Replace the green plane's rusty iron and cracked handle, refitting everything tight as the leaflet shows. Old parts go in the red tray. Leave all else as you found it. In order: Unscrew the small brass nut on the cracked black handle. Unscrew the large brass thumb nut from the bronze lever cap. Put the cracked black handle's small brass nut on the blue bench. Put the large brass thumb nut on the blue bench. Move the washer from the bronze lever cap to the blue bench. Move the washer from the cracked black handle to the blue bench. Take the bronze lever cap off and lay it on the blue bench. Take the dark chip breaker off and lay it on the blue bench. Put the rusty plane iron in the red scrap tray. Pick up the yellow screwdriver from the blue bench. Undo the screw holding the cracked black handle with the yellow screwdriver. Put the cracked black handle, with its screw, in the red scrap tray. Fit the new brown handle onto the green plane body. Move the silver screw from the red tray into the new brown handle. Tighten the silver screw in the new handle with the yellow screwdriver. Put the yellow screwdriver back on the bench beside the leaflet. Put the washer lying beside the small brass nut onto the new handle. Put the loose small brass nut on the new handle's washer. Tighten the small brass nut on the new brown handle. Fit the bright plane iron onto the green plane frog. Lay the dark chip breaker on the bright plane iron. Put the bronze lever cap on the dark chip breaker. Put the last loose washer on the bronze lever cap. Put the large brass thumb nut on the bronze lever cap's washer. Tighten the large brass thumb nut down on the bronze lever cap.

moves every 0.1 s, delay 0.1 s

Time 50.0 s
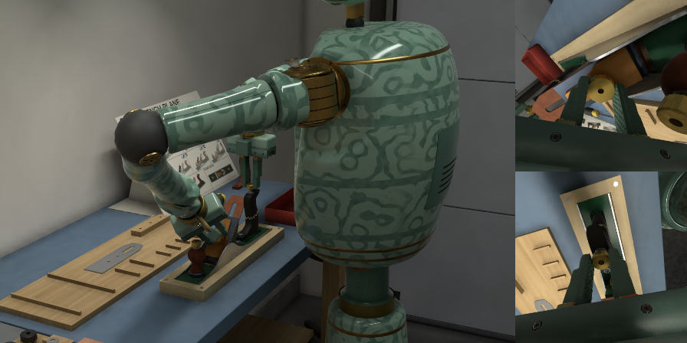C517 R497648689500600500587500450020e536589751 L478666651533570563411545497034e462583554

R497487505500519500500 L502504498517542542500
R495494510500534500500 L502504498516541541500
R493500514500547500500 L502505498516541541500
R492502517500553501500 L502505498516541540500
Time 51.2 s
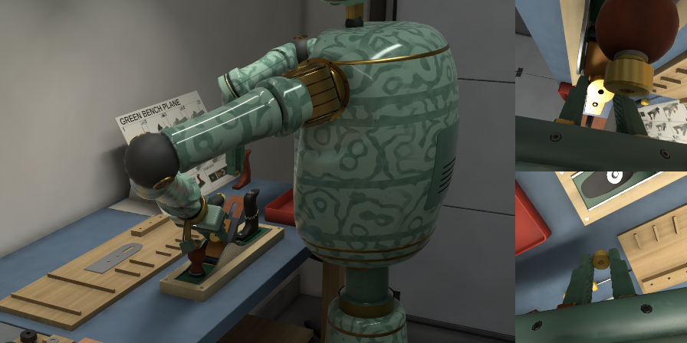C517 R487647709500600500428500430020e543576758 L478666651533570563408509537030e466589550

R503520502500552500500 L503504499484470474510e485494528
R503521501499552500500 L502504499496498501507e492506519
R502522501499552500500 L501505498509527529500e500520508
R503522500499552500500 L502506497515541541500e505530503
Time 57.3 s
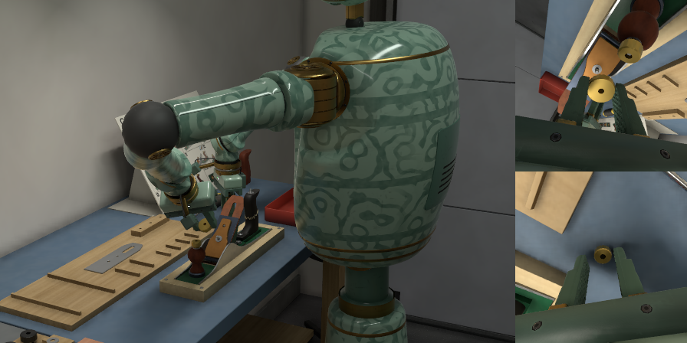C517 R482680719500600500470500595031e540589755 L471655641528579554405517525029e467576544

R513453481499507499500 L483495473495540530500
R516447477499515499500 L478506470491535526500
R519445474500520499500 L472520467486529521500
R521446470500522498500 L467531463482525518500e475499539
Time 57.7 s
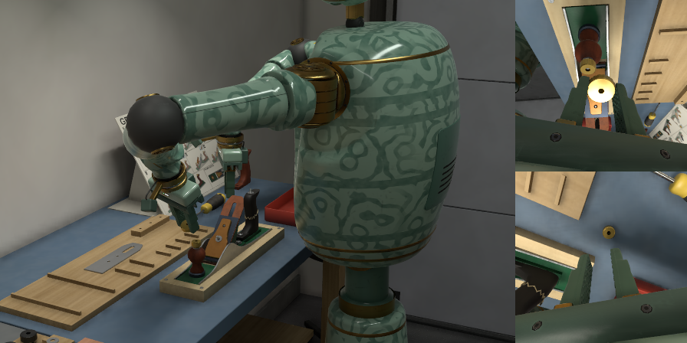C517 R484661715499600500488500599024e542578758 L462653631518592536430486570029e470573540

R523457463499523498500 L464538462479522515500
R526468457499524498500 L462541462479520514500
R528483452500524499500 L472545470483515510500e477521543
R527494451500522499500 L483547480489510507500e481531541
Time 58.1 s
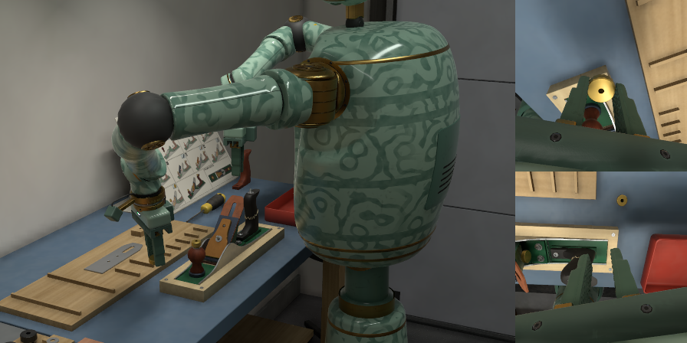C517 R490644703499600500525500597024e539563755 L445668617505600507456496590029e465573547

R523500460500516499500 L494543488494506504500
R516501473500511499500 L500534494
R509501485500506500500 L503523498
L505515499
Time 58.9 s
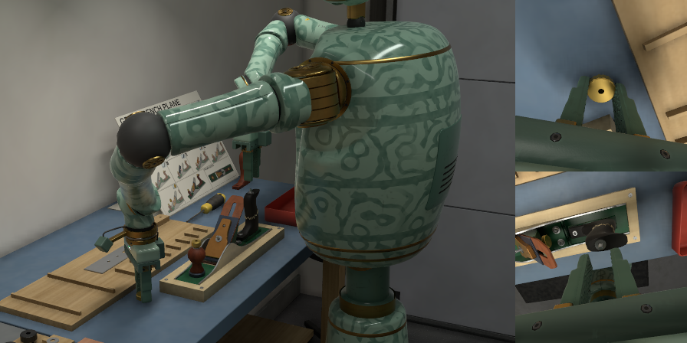C517 R497643689500600500545500589024e530557746 L441685614500600500461500592029e462583554

R501501497
hold
R500502497
hold
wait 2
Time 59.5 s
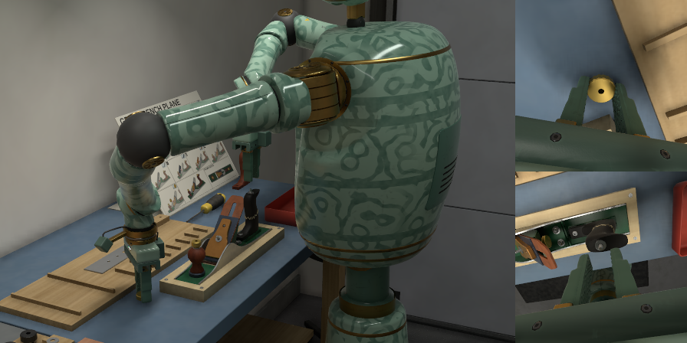C517 R497644689500600500545500589024e530557746 L441685614500600500461500592029e462583554

L506501499
hold
L508501499500501499500
hold
L508500499
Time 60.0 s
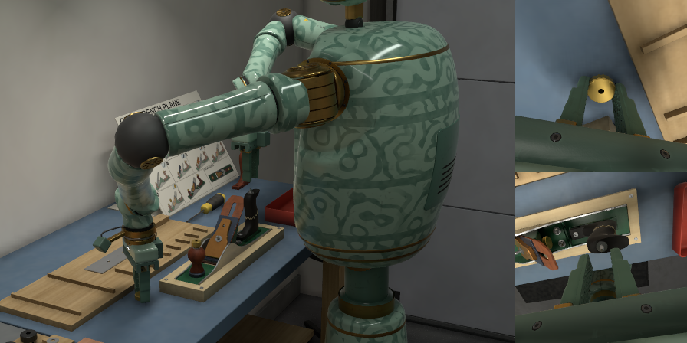C517 R497644689500600500545500589024e530557746 L440685614500600500461500592029e462582554

hold
hold
hold
hold
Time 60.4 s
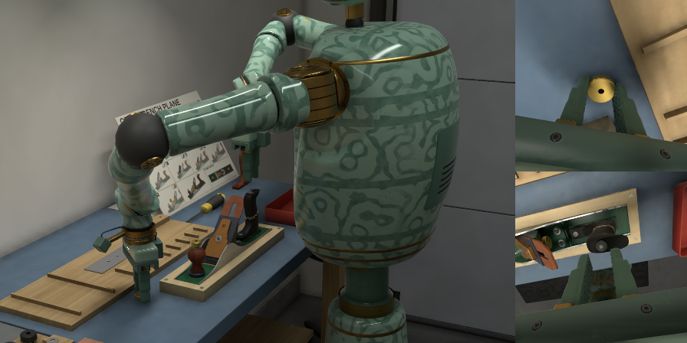C517 R497644689500600500545500589024e530557746 L440685614500600500460500592029e462582554

R501507498 L508500499499502500515
R501514498
R501518498
R502518497 L508500499
R502516497500501500500 L510495499
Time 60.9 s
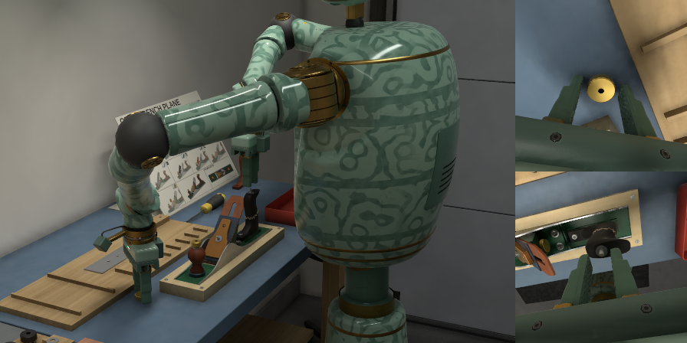C517 R496648689500600500545500589024e530561746 L440685614500600500461500592044e462582554

R502512497 L511487499500501499500
R502507498 L513475501501500499500
L517465505503498497480
L529460515509493493500
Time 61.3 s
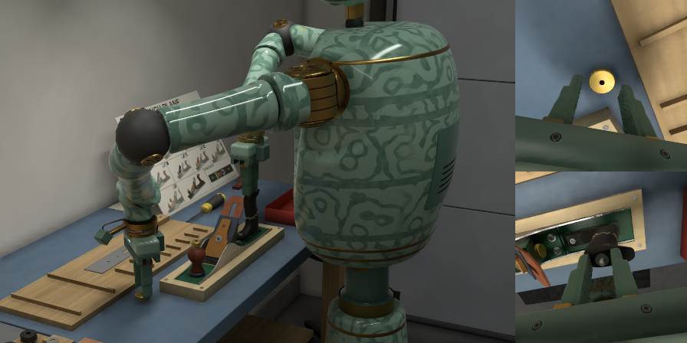C517 R496653689500600500546500589024e529564746 L441679614500600501460499592044e463580551

L541458526515488489500
L548458533518484487500
L551460535519483484500
L550471537519482481500
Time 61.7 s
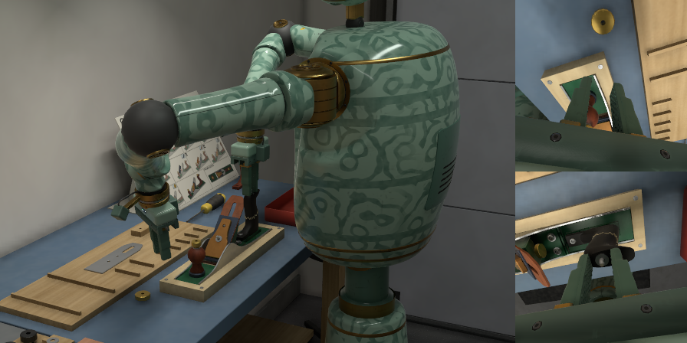C517 R496653689500600500545500589024e529564746 L452662623509597520444488582024e467575543

L546486538519481479500
L541506539517480478500
L533522537515482480500
L523526528511487484500
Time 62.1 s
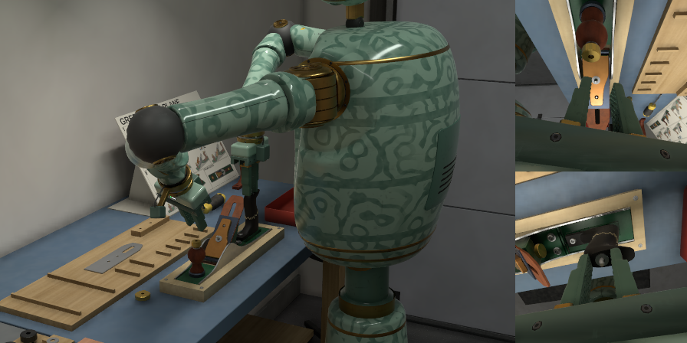C517 R496653689500600500545500589024e529564746 L470654639526583549421489560024e469578541

L515522518507491490500
L509514508504496497500
L505508502
hold
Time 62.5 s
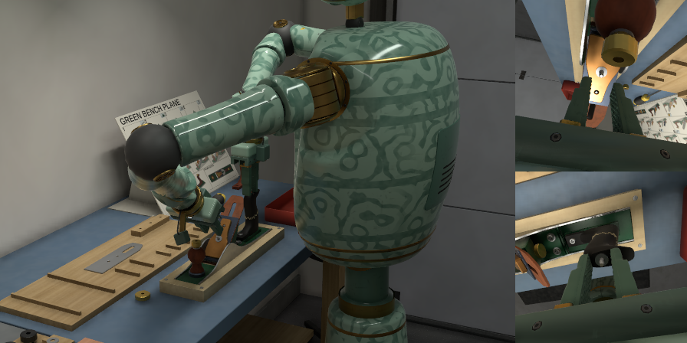C517 R497653689500600500545500589024e529564746 L476661648533571563411500546024e467586546

hold
R502503497 L504509502
R502504497 L506513507
L508517510499502505500
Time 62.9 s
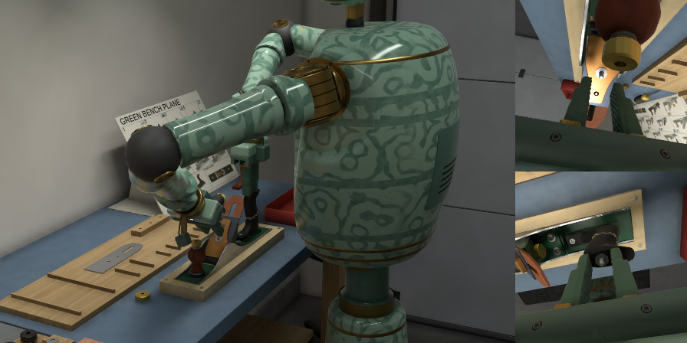C517 R496653689500600500545500589024e529564746 L477663650533570563411500546024e467587546

L507517510
L506515507499502506500
L505511505
L503508502
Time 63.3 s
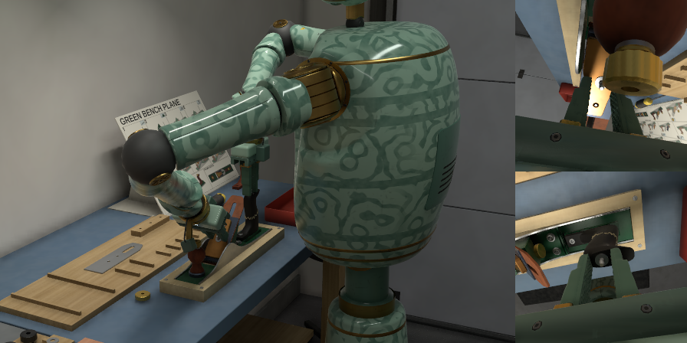C517 R497653689500600500545500589024e529564746 L479667654533570563411500546024e464589552

L503507501500503506500
hold
hold
R502503497 L502506500
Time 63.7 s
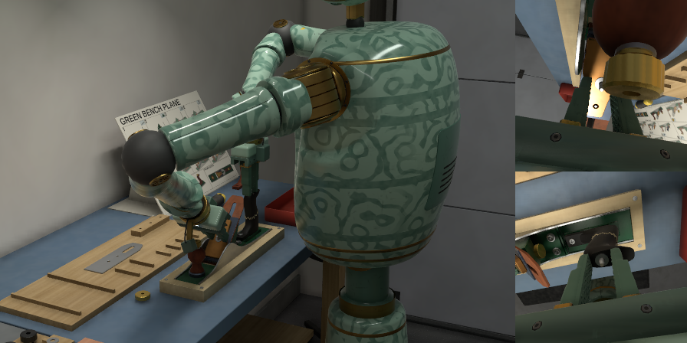C517 R496653689500600501545499589024e529564746 L479667654533570563411500546024e464590553

L502505499
R502502497
hold
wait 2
R503502497500501500496 L501504499499503506496
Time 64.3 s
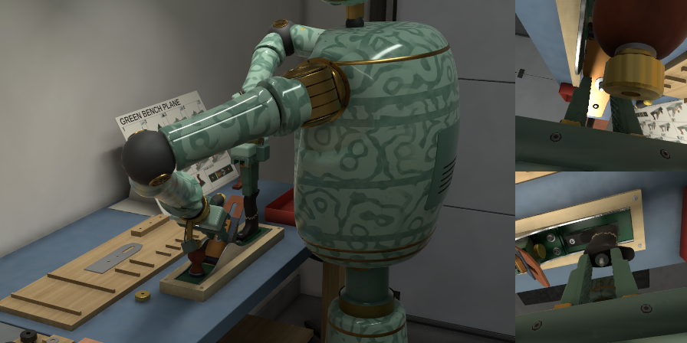C517 R496653689500600500545500589024e529564746 L479667654533570563411500546024e464590553

hold
hold
hold
R502502497500500501496 L502505498500502507496
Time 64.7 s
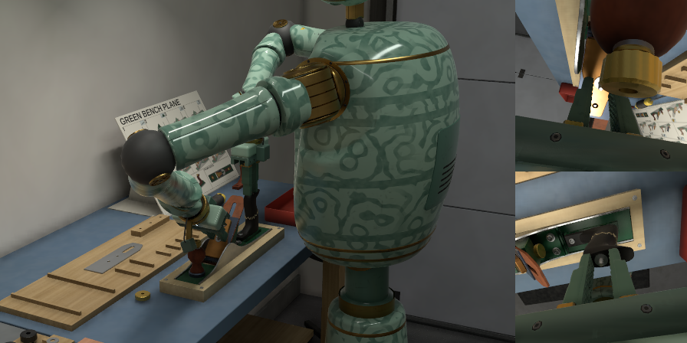C517 R497653689500600500546500589020e529564746 L479667654534570563411501547020e464590553

hold
hold
R502502497
R502502497501501500494 L501505499499503506495
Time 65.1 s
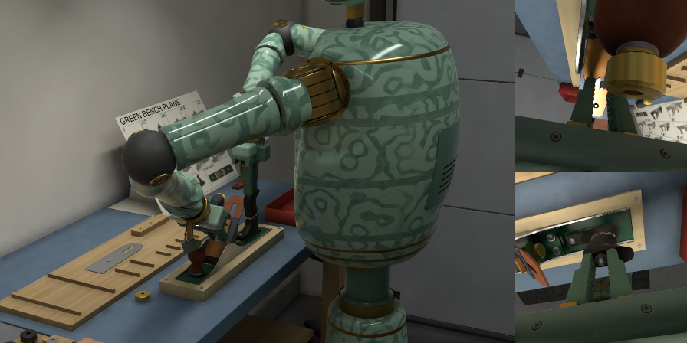C517 R497653689500600500545500589016e529564746 L479667654533570563411500546016e464590552

hold
L501505499499503506495
hold
R502501496500501500495
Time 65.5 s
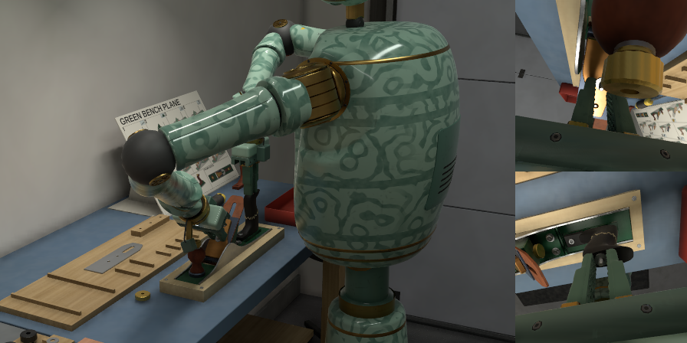C517 R497653689500600501545499589015e529564746 L479667654534570563412501547014e464590553

hold
L501504498
R502498498500500500500 L500502496
R502494498 L499499493
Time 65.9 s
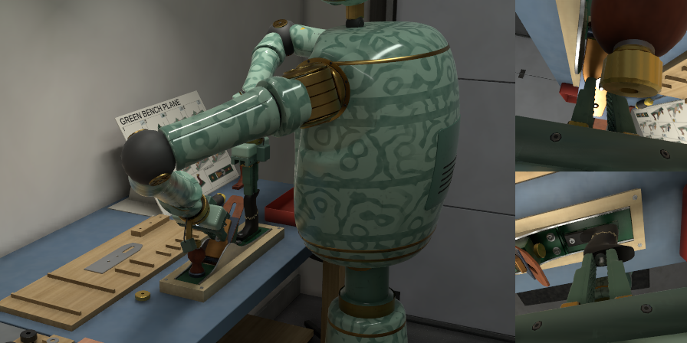C517 R497653689500600500546499589015e529564746 L479667654534570563412500547014e464590553

R502491497 L499498492499501506500
R502491497 L499498492
L500501494
hold
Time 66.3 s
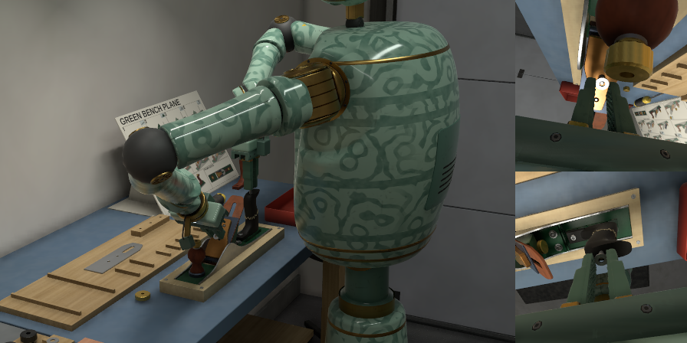C517 R497649689500600500545500589015e529562746 L478665651533570563411500546014e465588550

hold
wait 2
R502500497
L501505498
hold
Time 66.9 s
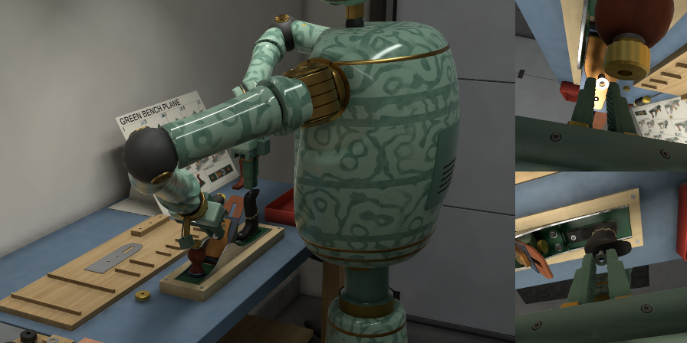C517 R497649689500600500545500589015e529561746 L478664651533571563411500546014e466588549

L501504497499502504500
L502504497
hold
R503500498 L502504497499502505500
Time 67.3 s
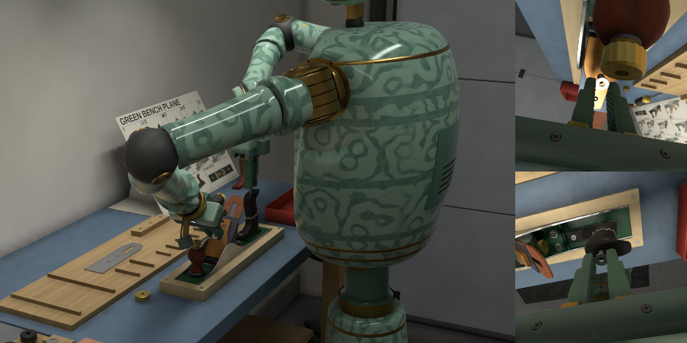C517 R497649689500600500545500589015e529561746 L478664651533570563411500546014e466588549

R502495499501499501500 L500499493
R501491503501497501500 L496492486497503507500
R499494518500491500500 L489483475493508513500
R498502533500483500500 L484476466489513519500e495476502
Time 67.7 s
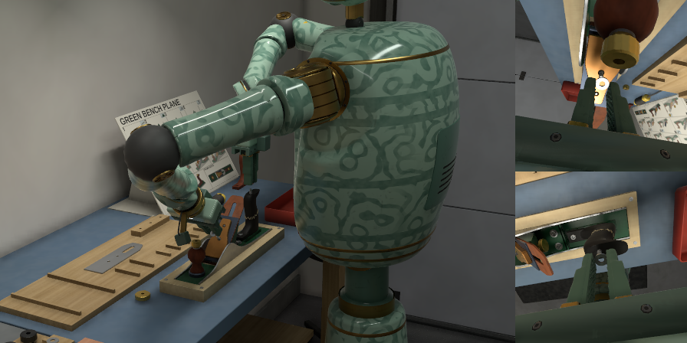C517 R497646690500600500542500591015e530559747 L476661648532572561412498548014e467586547

R497509545501477500500 L480479459485518523500e494473504
R497515548501473500500 L479490454481520523500
R497524544501472500500 L479509449479521521500
R498534536501472500500 L481527447478521519500
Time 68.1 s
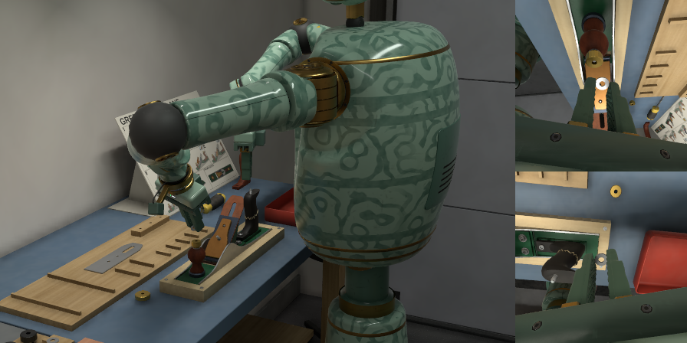C517 R494650710500600499510501599015e543565758 L466653632519590539429485569014e471575539

R499544528501472500500 L482539446477521517500
R500551521501473500500 L482545448477520515500
R502553513500480501500 L486549459481515511500e475512537
R503550505500488501500 L493551472487510507500
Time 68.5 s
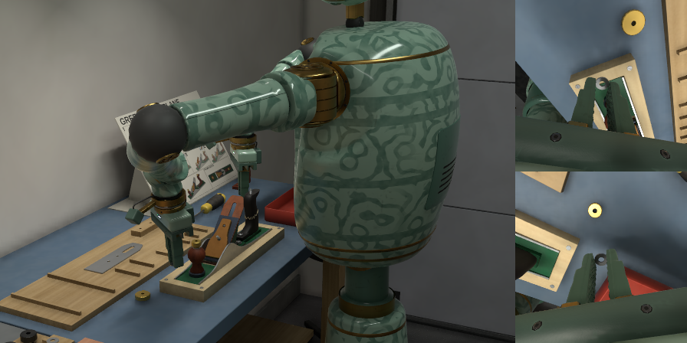C517 R492668722501600500474501597015e549578763 L457668612504600508455495589014e471576539

R503541499 L498544483493505504500
R503529495 L502534492
R504518493 L503524495
R506511492 L504516497499501500500
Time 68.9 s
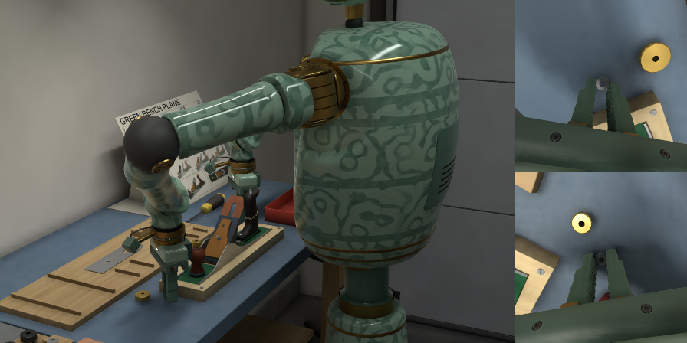C517 R492684725501600500469500595015e549589761 L455684607500600500460500592014e467582545

R506506492 L504508497
L504504497
hold
hold
hold
